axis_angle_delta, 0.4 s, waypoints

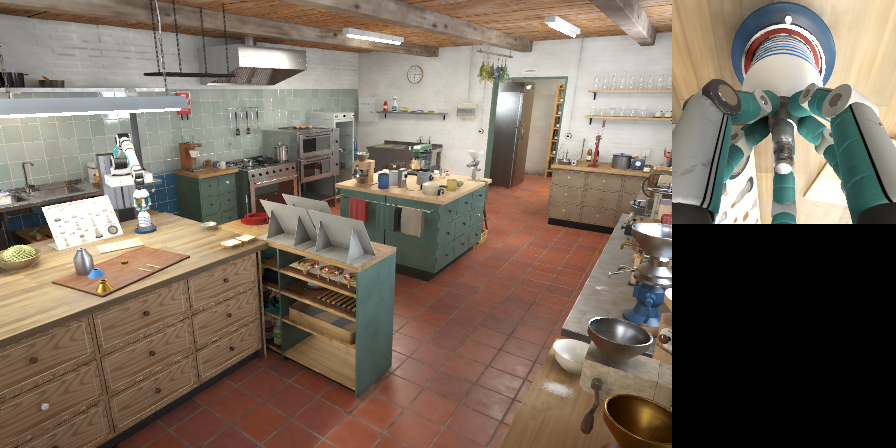R 703 -42 165, 0 0 -100, 77 -64 0, 23, tips 0 -20 146, 17 -5 146, 12 15 147, -12 16 146, -18 -6 146. Base. Camera 3894 -895 975, -73 61 -30, 64 77 0

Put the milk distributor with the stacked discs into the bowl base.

position: 0.0 0.0 -0.1; rotation: 0.91 0.41 0.03 0.4; gripper: 3.9; thumb: 0.0 -0.8 0.0; index: 1.0 -0.4 0.1; middle: 0.5 0.7 -0.1; ring: -0.5 0.7 0.1; little: -1.0 -0.4 0.1
base: 0.0 0.0 0.0
